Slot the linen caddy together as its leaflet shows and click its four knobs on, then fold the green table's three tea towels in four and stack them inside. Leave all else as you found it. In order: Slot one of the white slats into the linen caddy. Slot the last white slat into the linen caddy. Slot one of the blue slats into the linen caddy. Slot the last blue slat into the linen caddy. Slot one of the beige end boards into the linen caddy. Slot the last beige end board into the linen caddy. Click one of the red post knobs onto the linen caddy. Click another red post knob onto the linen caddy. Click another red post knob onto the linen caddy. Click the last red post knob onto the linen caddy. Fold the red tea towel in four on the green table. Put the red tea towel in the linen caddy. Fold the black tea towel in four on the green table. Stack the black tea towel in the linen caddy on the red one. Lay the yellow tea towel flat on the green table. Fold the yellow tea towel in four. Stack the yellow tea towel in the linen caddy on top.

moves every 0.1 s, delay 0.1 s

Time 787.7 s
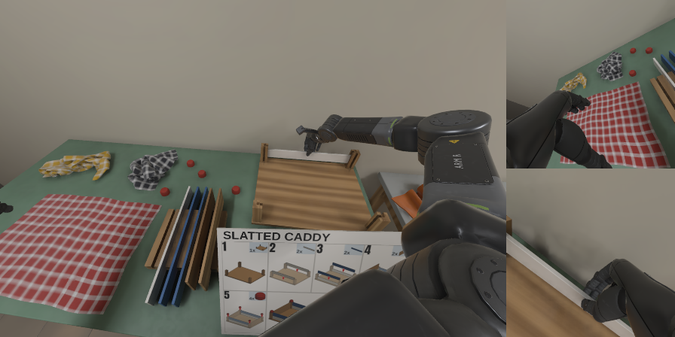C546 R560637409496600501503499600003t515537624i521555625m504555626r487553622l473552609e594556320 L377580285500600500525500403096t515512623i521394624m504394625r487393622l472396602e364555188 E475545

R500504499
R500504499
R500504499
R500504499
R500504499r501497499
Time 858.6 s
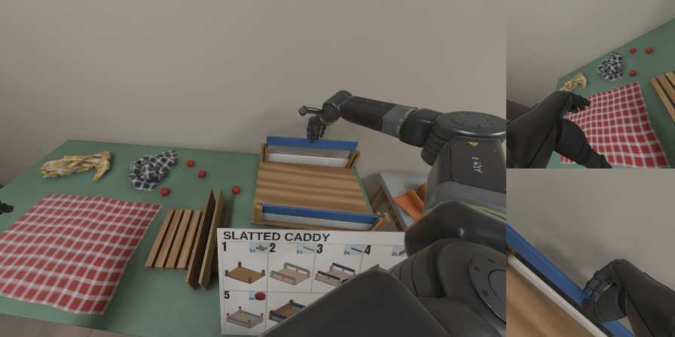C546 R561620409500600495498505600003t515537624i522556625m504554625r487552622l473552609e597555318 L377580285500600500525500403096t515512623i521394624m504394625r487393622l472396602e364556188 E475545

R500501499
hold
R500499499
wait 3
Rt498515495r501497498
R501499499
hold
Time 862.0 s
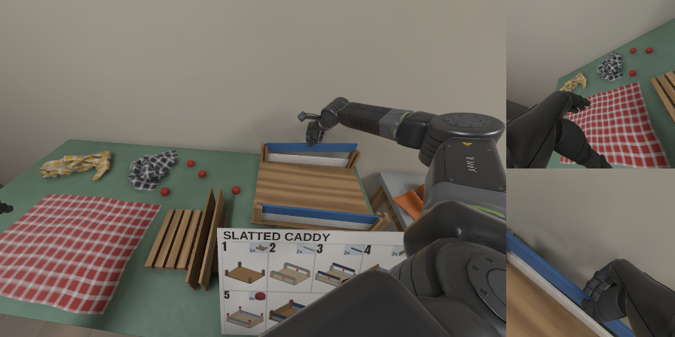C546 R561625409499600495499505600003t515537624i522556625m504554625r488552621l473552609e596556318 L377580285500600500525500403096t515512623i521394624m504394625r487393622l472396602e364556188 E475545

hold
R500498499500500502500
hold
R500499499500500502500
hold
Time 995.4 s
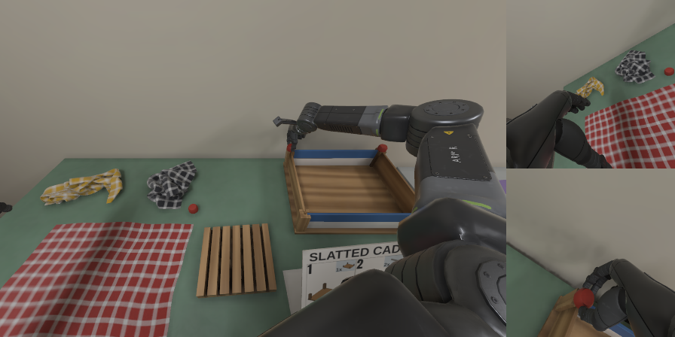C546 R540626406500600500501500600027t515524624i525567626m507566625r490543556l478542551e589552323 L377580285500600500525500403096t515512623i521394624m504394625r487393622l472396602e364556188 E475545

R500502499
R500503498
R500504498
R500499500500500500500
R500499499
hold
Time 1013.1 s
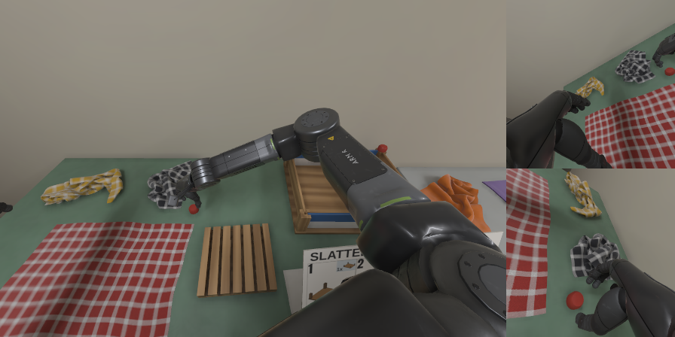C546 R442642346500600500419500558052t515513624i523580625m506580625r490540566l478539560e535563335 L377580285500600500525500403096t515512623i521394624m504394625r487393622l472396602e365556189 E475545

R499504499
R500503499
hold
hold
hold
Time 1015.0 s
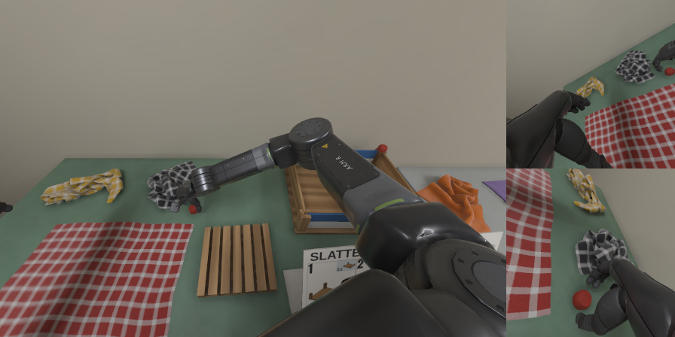C546 R441649346500600500419500558052t515513624i523580625m506580625r490540566l478539560e534568334 L377580285500600500525500403096t515512623i521394624m504394625r487393622l472396602e365556189 E475545

R501505499e498503499
R502505499e499504499
R501504499e499503499
R501503500e498503499
R501502500e499500500
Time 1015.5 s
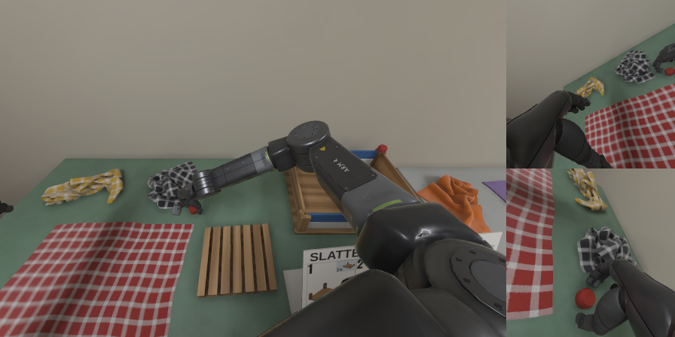C546 R441653346500600500419500558052t515513624i523580625m506580625r490540566l478539560e533570334 L377580285500600500525500403096t515512623i521394624m504394625r487393622l472396602e365556189 E475545

R501500500
hold
hold
hold
Rt500505500i500496500m500496500
Rt500506500i500495500m500495500
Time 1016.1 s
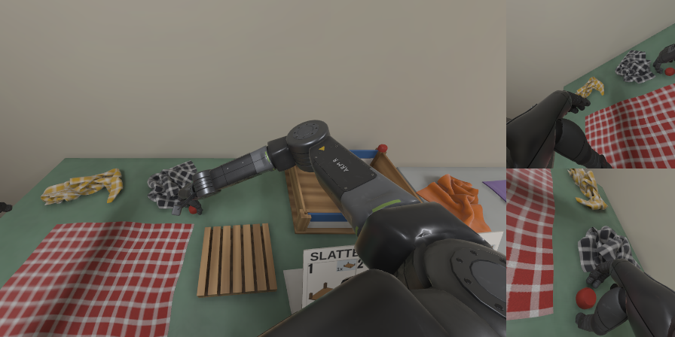C546 R441653346500600500419500558052t515513624i523580625m506580625r490540566l478539560e532570334 L377580285500600500525500403096t515512623i521394624m504394625r487393622l472396602e365556189 E475545

Rt500506500m500495500
Rt500504500i500495500m500495500
Rt500504500i500495500m500495500
Rt499504500i500495500m500495500
Rt499504500i500495500m500495500
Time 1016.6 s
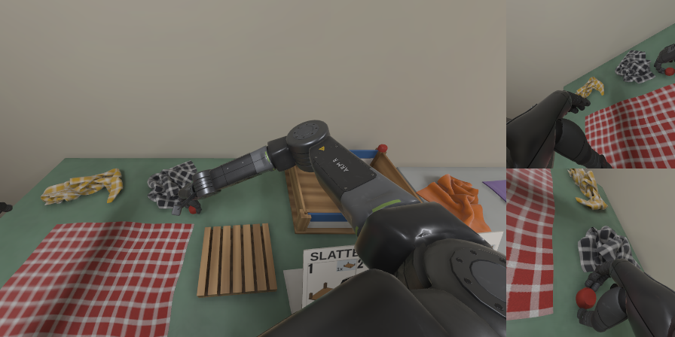C546 R441653346500600500419500558037t516520624i523573625m506573625r490540566l478539560e532570334 L377580285500600500525500403096t515512623i521394624m504394625r487393622l472396602e365556189 E475545

Rt500504500i500495500m500495500
Rt500499500i500495500m500495500
Rt501507499i500497499m500497499r500500499l501500499
Rt501518495i499493498m500493497r500500497l501501498
Rt503530490i499490496m499490495l501500497
Rt503529490i499488496m499488495r500500497l501500497
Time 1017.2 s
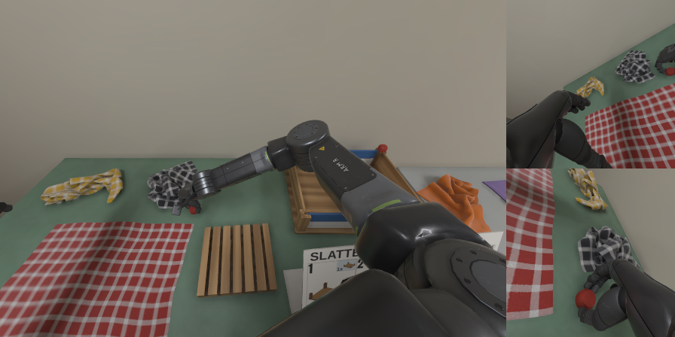C546 R441653346500600500419500558030t515522625i524567625m506568625r490540566l479539559e533570334 L377580285500600500525500403096t515512623i521394624m504394625r487393622l472396602e365556189 E475545

Ri498486496m499486495r500500497l501500497
Rr500500497
Rt502526491r500500497l500500498
Ri498485496r500500497l500500498
hold
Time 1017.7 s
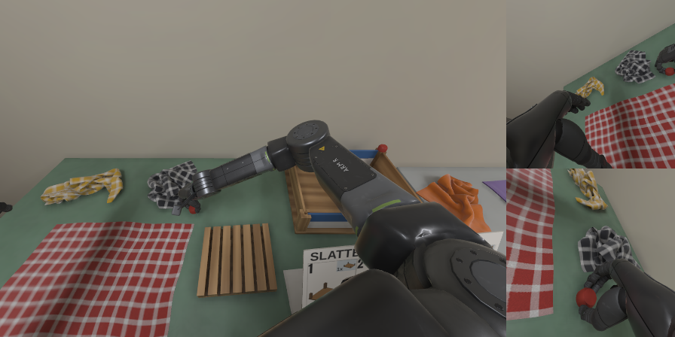C546 R441653346500600500419500558027t515526624i524568625m505568625r490540561l479539555e533570334 L377580285500600500525500403096t515512623i521394624m504394625r487393622l472396602e365556189 E475545

Rr500501497l500501498
hold
hold
R501493499t501526491r499501499l500501499
R501487499
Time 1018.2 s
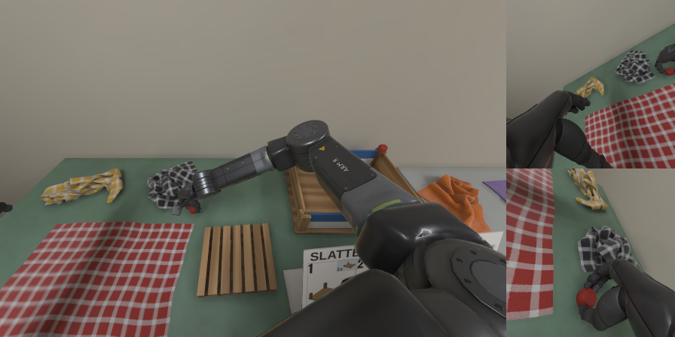C546 R441653346500600500419500558027t515526624i524568625m505568625r491541557l479540552e533570334 L377580285500600500525500403096t515512623i521394624m504394625r487393622l472396602e365556189 E475545

R501479500
R502474499500499500500r500501499l500501499
R504468500500497500500
R508467498500495500500
R515469498500493500500e519475504
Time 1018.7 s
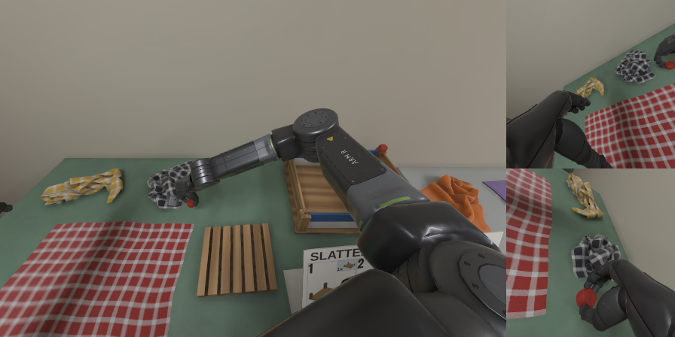C546 R441642346500600500418500557027t514526624i524568625m505568625r490542556l478542551e535563335 L378580285500600500525500403096t515512623i521394624m504394625r487393622l472396602e365556189 E475545

R523474497500491500500e525476503 Le500499499
R529479496500491500500e530481502
R531480496500492501500e532482500 Le501496498
R533487495499492500500
R533486495499493500500
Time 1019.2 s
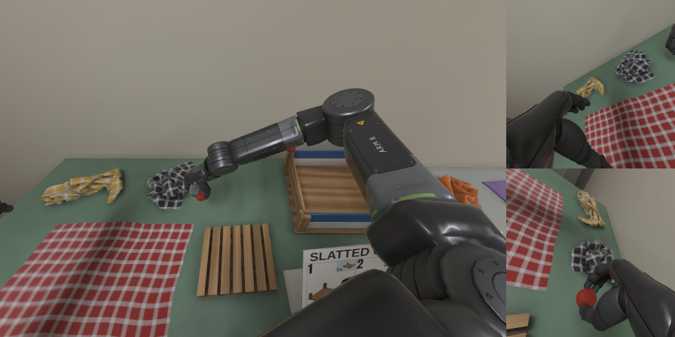C546 R454629344499600501410499543027t514526624i524568625m505568625r490542556l478542551e549553336 L377580285500600500525500403096t515512623i521394624m504394625r487393622l472396602e364556189 E475545

R534488495500493500500
R535489495500493500500 L501499499
R535490495500492500500
R535491495499492499500
R534492494499492499500
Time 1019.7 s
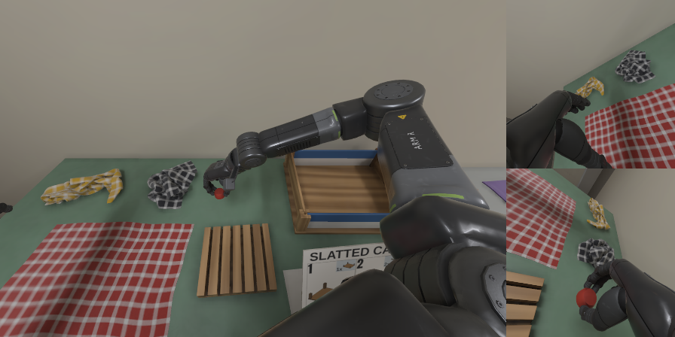C546 R472623342499600501405499530027t514526624i524568625m505568625r490542556l478542551e567547333 L377580285500600500525500403096t515512623i521394624m504394625r487393622l472396602e364556189 E475545

R535494494500491500500e533493487
R535495494500491500500m501485494r500501500e531495486
R534494494500492500500
R535494493500492500500
R535495493499491499500
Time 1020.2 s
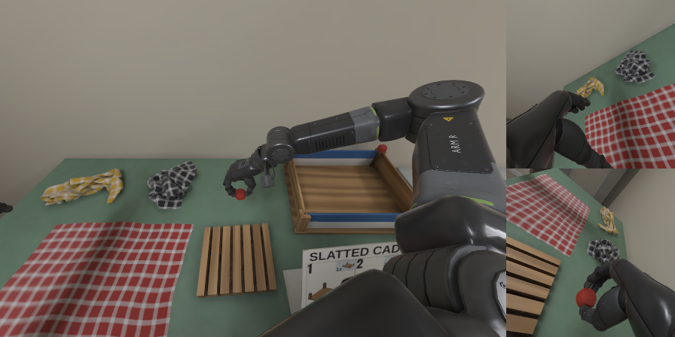C546 R489620339499600501401499516027t514526624i524567625m507568625r490543556l478542551e584545326 L377580285500600500525500403096t515512623i521394624m504394625r487393622l472396602e364556189 E475545

R535496493499491499500
R534496493500492500500 L501499500
R535496493500492500500
R534497493500491500500
R535497493500491500500
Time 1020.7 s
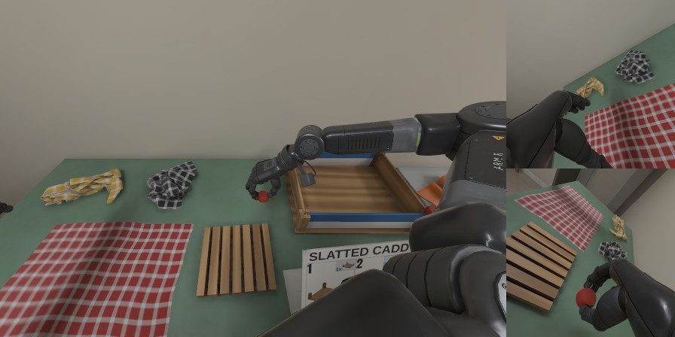C546 R506618335499600500400499502027t514526624i524567625m507568625r490543556l478542551e601549314 L377580285500600500525500403096t515512623i521394624m504394625r487393622l472396602e364556189 E475545

R534498493500491499500t503526492
R534498492500491499500
R534499492500492500500
R533502492499492500500
R532506492499493499500t504527491m499486494
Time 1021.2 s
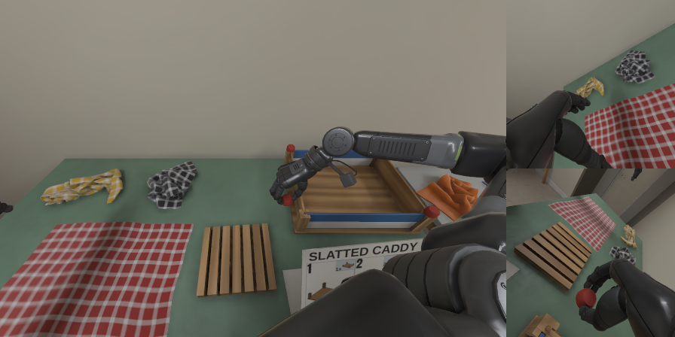C546 R525618331499600501401499485027t514525624i524567625m507568625r490543556l478542551e613554300 L377580285500600500525500403096t515512623i521394624m504394625r487393622l472396602e364556189 E475545

R529510493500494499500
R524512493500495499500
R518511495500496500500
R513508496500497500500
R506504498
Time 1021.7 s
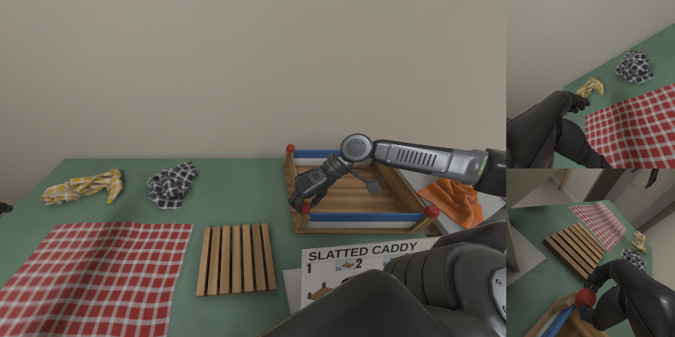C546 R538623327499600501403499475027t515525624i524567625m506567625r490543556l478542551e619557290 L377580285500600500525500403096t515512623i521394624m504394625r487393622l472396602e364556189 E475545

hold
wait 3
R500499500
hold
R499499501
hold
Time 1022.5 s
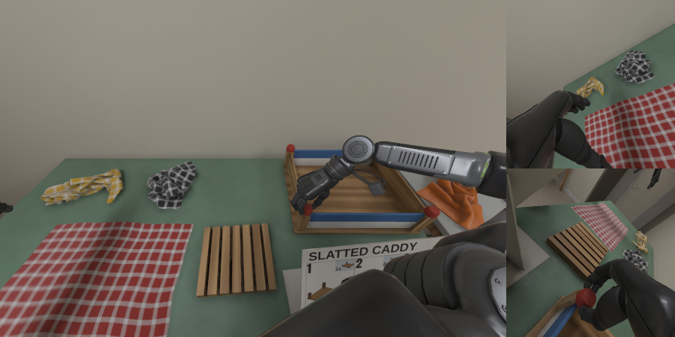C546 R539624326499600501403499474027t515525624i524567625m506567625r490543556l478542551e620557289 L377580285500600500525500403096t515512623i521394624m504394625r487393622l472396602e364556189 E475545

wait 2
R500500500
hold
R500501500
R500501500
R500502500
hold
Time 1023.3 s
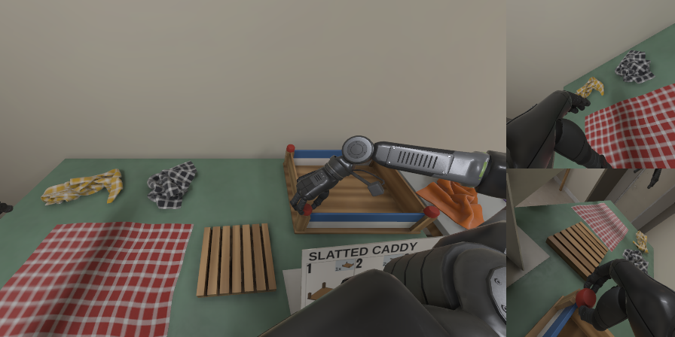C546 R539624327499600501403499474027t515525624i524567625m506567625r490543556l478542551e619557289 L377580285500600500525500403096t515512623i521394624m504394625r487393622l472396602e364556189 E475545

R500502500
hold
R500502500
R500502500
R500503500
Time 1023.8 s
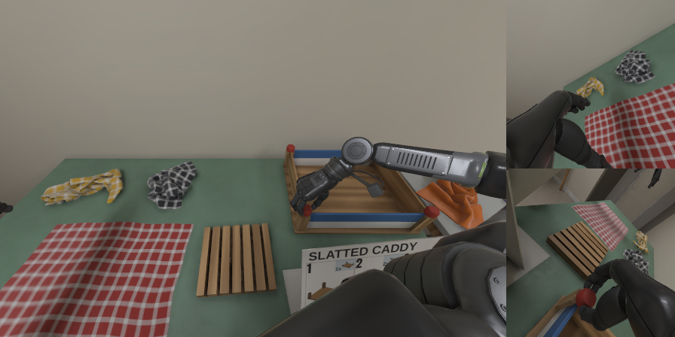C546 R539625327499600501403499474027t515525624i524567625m506567625r490543556l478542551e619557289 L377580285500600500525500403096t515512623i521394624m504394625r487393622l472396602e364556189 E475545

R500503501
hold
R500502501
hold
R500502501
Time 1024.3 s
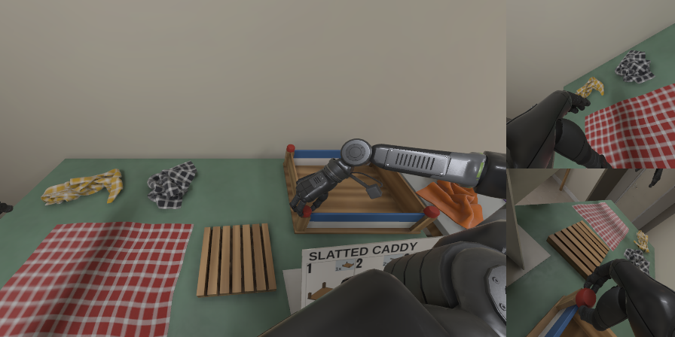C546 R539626326499600501403499474027t516525624i524567625m506567625r490543556l478542551e619557290 L377580285500600500525500403096t515512623i521394624m504394625r487393622l472396602e364556189 E475545

R500502501
R500502501
R501503501
R501504501
R500500501
hold
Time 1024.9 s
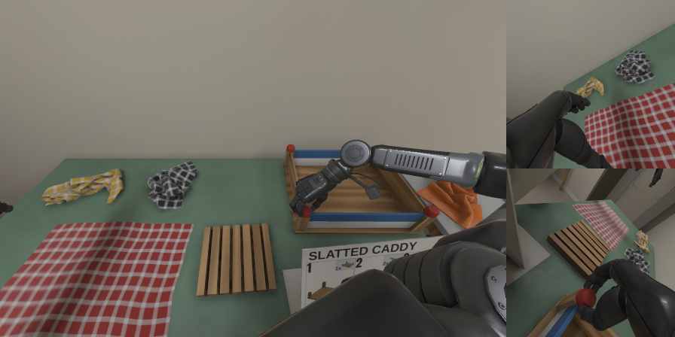C546 R539627327499600501403499474027t516525624i524567625m506567625r490543556l478542551e619557290 L377580285500600500525501403096t515512623i521394624m504394625r487393622l472396602e364556189 E475545

R500500501
Rt501528491m500487496
hold
hold
R500501501t503533487i497482494m499484493
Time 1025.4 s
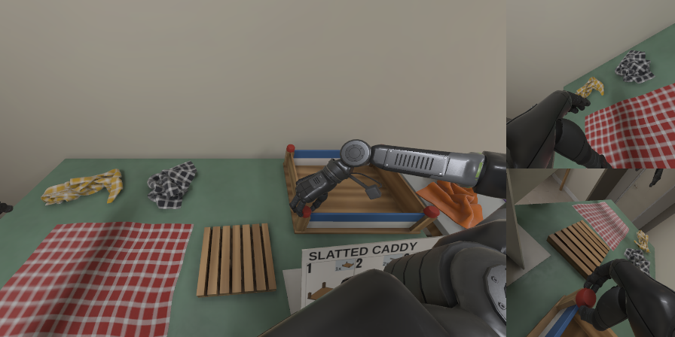C546 R539627327499600501403499474027t515525624i524567625m507568625r490543556l478542551e619557290 L377580285500600500525500403096t515512623i521394624m504394625r487393622l472396602e364556189 E475545

R500504501t503534487m499483493
R500506501t503535487
R501506501
R501507501t504535486i497482494
hold
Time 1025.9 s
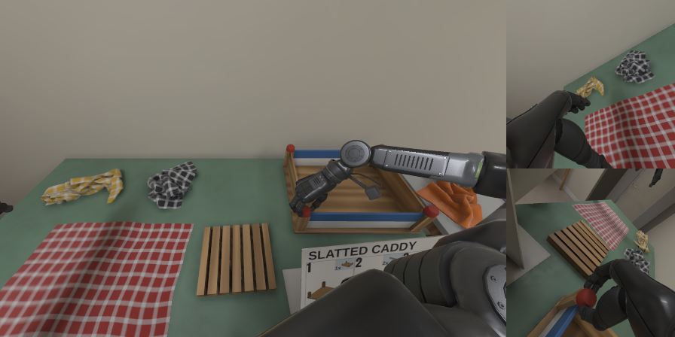C546 R539627327499600501403499474027t515525624i524567625m506567625r490543556l478542551e619557290 L377580285500600501525501403096t515512623i521394624m504394625r487393622l472396602e364556189 E475545

R501508501
hold
Ri498483494
hold
R501508502499500499500
hold
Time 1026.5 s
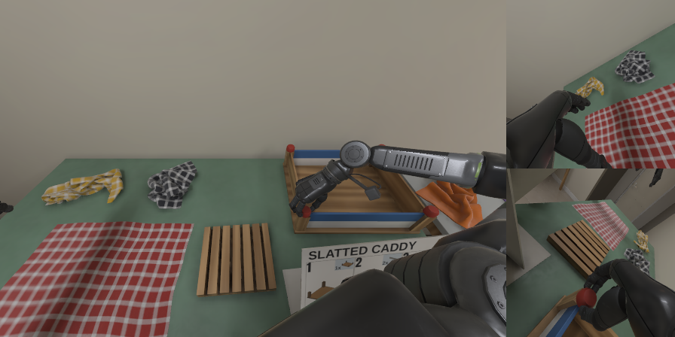C546 R539627327499600501403499474027t515525624i524567625m506567625r490543556l478542551e619557291 L377580285500600501525501403096t515512623i521394624m504394625r487393622l472396602e364556190 E475545

R501508501
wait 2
R501507501
R501504501
R501501501
R501499501
R500496501
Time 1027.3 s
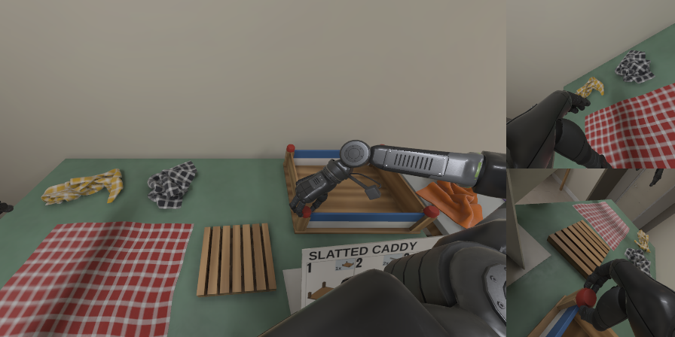C546 R539627326499600500403500474027t515526624i524567625m506567625r490543556l478542551e619557290 L377580285500600500525500403096t515512623i521394624m504394625r487393622l472396602e364556189 E475545

R500495501
R500494501
R500496501
R500497501
R500497501m499482492
R500498501
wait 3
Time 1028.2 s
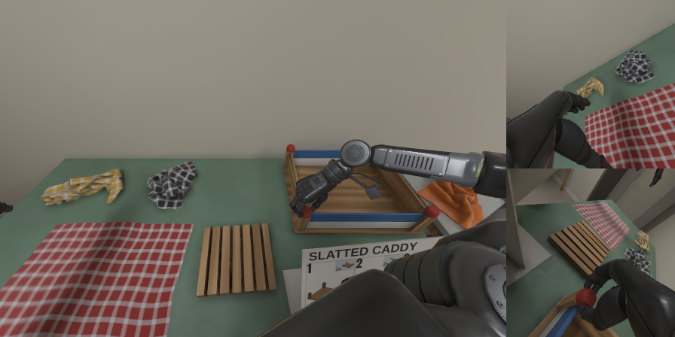C546 R539627326500600500403500474026t515526624i524567625m505568625r490543556l478542551e619557290 L377580285500600500525500403096t515512623i521394624m504394625r487393622l472396602e364556189 E475545

R500499500
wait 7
Rt503528490i498485496m500486494
Rt501511497i499494498m500494498
Rt500499500i500501500m500501500
Rt500499500i500501500m500501500
Rt500499500i500502500m500501500
R500500500t500498500i500502500m500502500
Rt500495500i500505500m500505500r500500501l500500501
Rt500489500i500510500m501512500r500497503l500498504
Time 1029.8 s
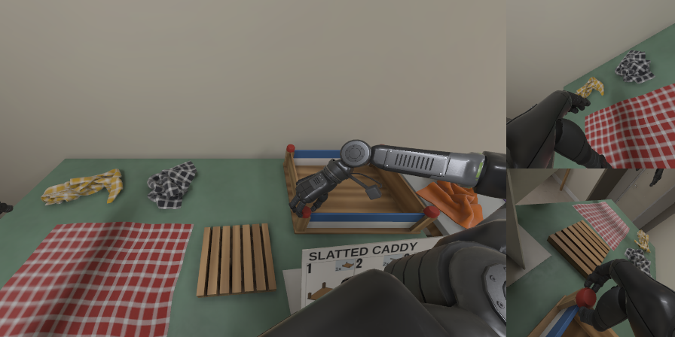C546 R539627326500600500403500474032t515523624i524570625m505570625r490543556l478542551e619557290 L377580285500600500525500403096t515512623i521394624m504394625r487393622l472396602e364556189 E475545

Ri500509500m501510500r500498506l500499503
Rt500494500m501505500r500499504l501498505
Rr500500503l501500503
Rr500500502l500500503
Rr500500502l500500502
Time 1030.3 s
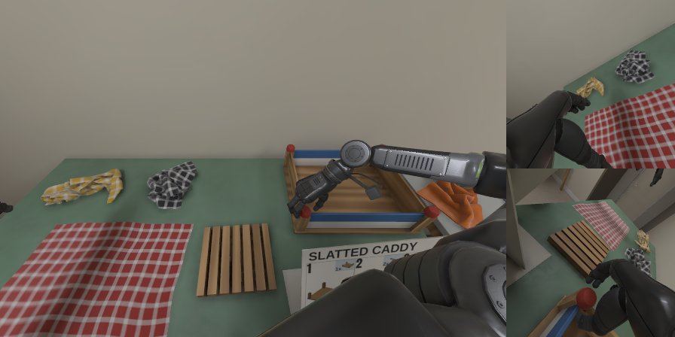C546 R539627326500600500403500474052t515513624i524580625m506581625r490541561l478540555e619557290 L377580285500600500525500403096t515512623i521394624m504394625r487393622l472396602e364556189 E475545

Rr500500502
Rr500500502l500500501
Rr500500502l500500501
hold
R500498501r500499501
R500492501r500499501
R500484501l501499501
R499476501500501500500
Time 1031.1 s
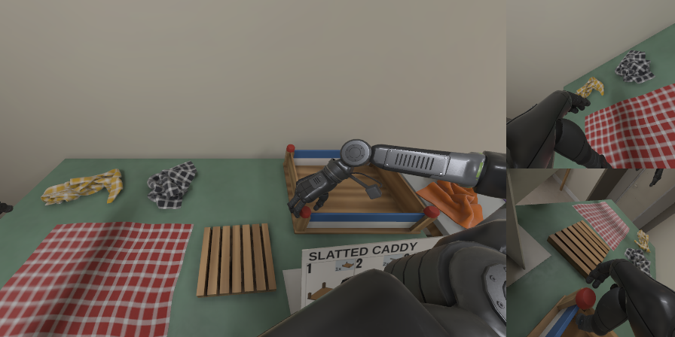C546 R539626326500600500403500474053t515513624i524580625m506580625r490540566l478540559e619557289 L377580285500600500525500403096t515512623i521394624m504394625r487393622l472396602e364556189 E475545

R498471501500502500500t500498500i500502500m500502500
R495475504500507500500
R490483508500513500500
R482488513500517500500t500497500i500503500m500503500
R476490517500517500500t500498500i500502500m500502500
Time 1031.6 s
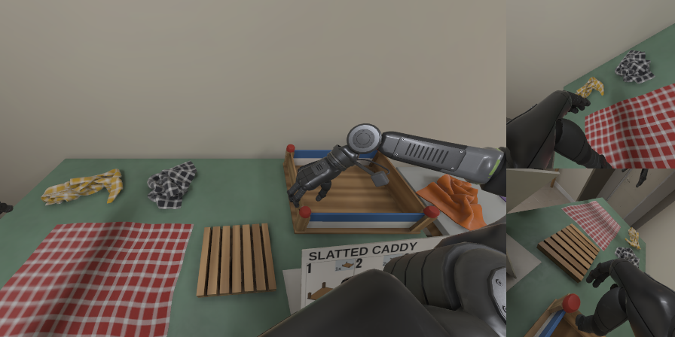C546 R537614328500600500401500485056t515511624i524582625m506582625r490540566l479539560e620557288 L377580285500600500525500403096t515512623i521394624m504394625r487393622l472396602e364556189 E475545

R472492520500517500500t500496500i500504500m500504500
R471493521500517500500t500499500i500501500m500502500
R472494520500517500500t500496500i500505500m500505500
R475495519500517500500t500499500i500502500m500501500
R480496516500517500500t500494500i500505500m500505500
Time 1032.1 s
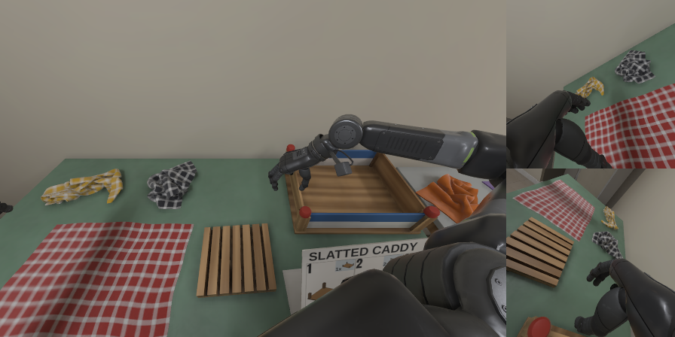C546 R523610338500600500401500516063t515508624i524586625m506586625r490540566l479539560e614554299 L377580285500600500525500403096t515512623i521394624m504394625r487393622l472396602e364556189 E475545

R484496514500517501500t500498500i500501500m500501500
R486496512501517501500t500494500i500506500m500506500e490493511
R486496512501517500500t500498500i500502500m500502500
R487497512500517500500t500494500i500506500m500506500
R488498511500517500500t500498500i500501500m500502500
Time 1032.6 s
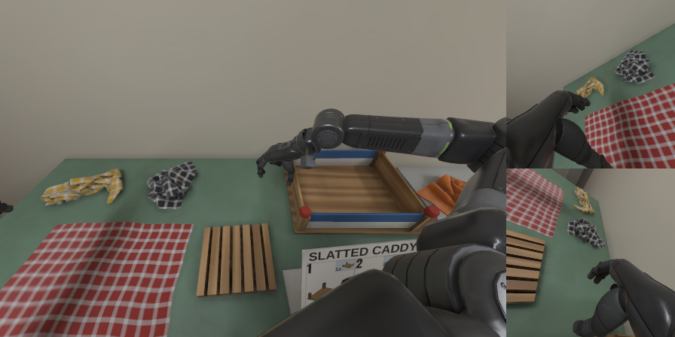C546 R514608346500600500411500545075t515502624i524592625m506592625r490540566l479539560e608551307 L377580285500600500525500403096t515512623i521394624m504394625r487393622l472396602e364556189 E475545

R489497511500517500500t500494500i500506500m500506500
R489497510500517500500t501498500i500502500m500502500
R490498510500517500500t501494500i500506500m500506500
R490498509500517500500t500498500i499502500m500502500
R491498509501517500500t500495500i499505500m500506500
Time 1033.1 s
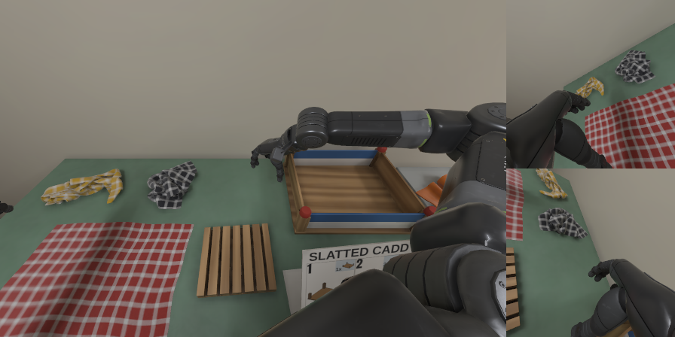C546 R508608351500600500429500570087t515496624i524598625m506598626r490540566l479539560e601549314 L377580285500600500525500403096t515512623i521394624m504394625r487393622l472396602e364556189 E475545

R493498508501516500500t500498500i500502500m500502500
R495499507500515500500t500495499i500504499m500505500e487495510
R496499506500514500500t500498500i500501500m500502500e488495509
R497499504500511500500t500497499i500503499m500504500e490496507
R499499503500508500500
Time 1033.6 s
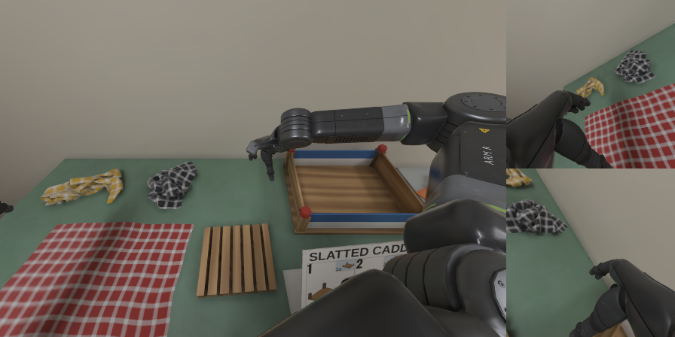C546 R505607356500600500452500588096t515490624i524604625m506604626r490540566l479539560e594547320 L377580285500600500525500403096t515512623i521394624m504394625r487393622l472396602e364556189 E475545

hold
R500499500
R500499499500501500500
hold
hold
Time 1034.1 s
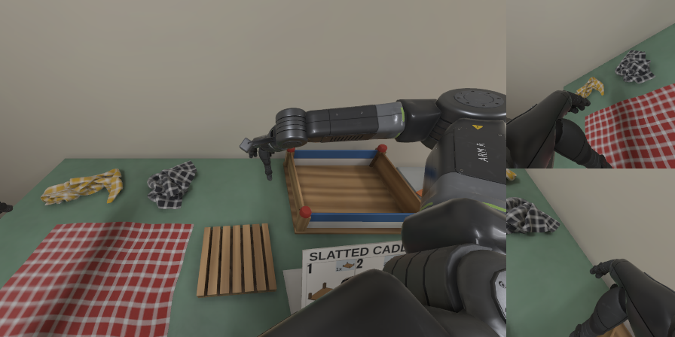C546 R504607357500600500458500591096t515488623i524605624m506606626r490540566l479539560e592546321 L377580285500600500525500403096t515512623i521394624m504394625r487393622l472396602e364556189 E475545

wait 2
Ri499500500r500499506l500500502
Ri498500500m499500500r499503529l501497517
Ri498500500m498500500r496534553l498514542
Ri498500500r496561548l493549545
Rr497558525l492563525
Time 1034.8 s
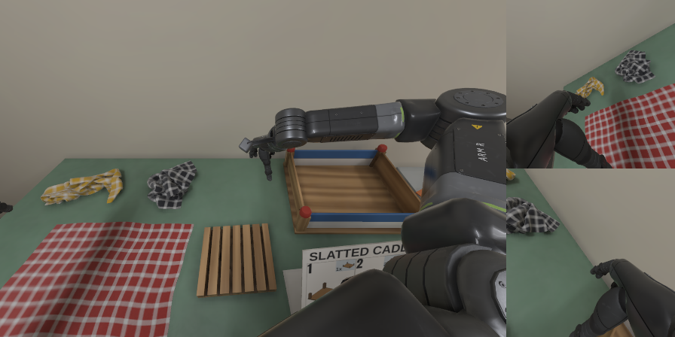C546 R504607356500600500459500591096t515488623i522606624m505606626r489543597l480536580e592546321 L377580285500600500525500403096t515512623i521394624m504394625r487393622l472396602e364556189 E475545

Rr501537503l494550501
Rr501516498l500521494
Rl501507497
B500502499
Rl500502499 B498507497
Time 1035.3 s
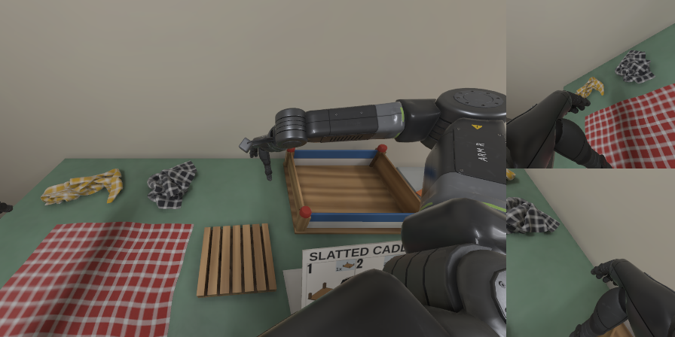C546 R504607356500600500459500591096t515488623i521606624m504606626r487606622l473601604e592546321 L377580285500600500525500403096t515512623i521394624m504394625r487393622l472396602e364556189 E475545

Rl499503499 B496514493
B495521490
B494528486
B492534483
B490540480
